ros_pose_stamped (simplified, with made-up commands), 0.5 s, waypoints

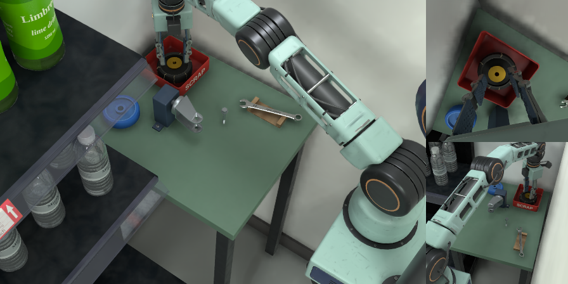R 694 -199 67, 0 0 -100, -73 -68 0, 50. Camera 5 673 1287, 30 -47 -83, -83 -56 2
pose: {position: {x: 0.6942, y: -0.1991, z: 0.0670}, orientation: {x: 0.917, y: -0.398, z: 0.001, w: 0.001}}
gripper: {position: 0.0498}

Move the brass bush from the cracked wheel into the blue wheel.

pose: {position: {x: 0.6948, y: -0.1981, z: 0.0536}, orientation: {x: 0.918, y: -0.397, z: -0.002, w: 0.001}}
